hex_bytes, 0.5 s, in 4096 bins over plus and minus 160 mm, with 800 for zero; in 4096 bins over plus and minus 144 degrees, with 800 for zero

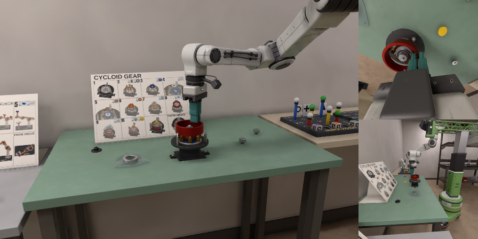R 55 261 924, 0 100 0, 51 0 86, 8. Base. Camera 389, 0 28 96, 100 1 0

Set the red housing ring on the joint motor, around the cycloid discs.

7FD8008907FE800802FFF800800800
